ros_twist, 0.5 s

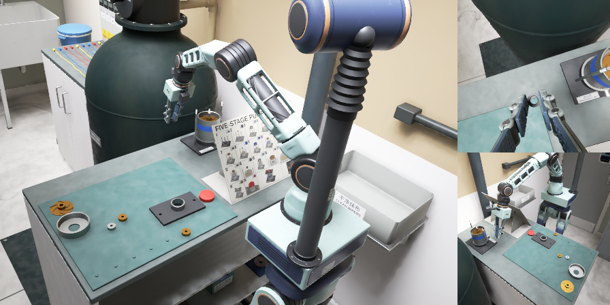R 731 -4 200, 35 -1 -94, -5 -100 0, 23. Base. Camera -459 779 974, 61 -57 -55, -64 -76 8

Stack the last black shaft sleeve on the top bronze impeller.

twist: {linear: {x: 0.015, y: -0.221, z: 0.068}, angular: {x: 0.00, y: -0.01, z: -0.29}}
gripper: {position: 0.012}
cmd_vel: {linear: {x: 0.000, y: 0.000}, angular: {z: 0.000}}
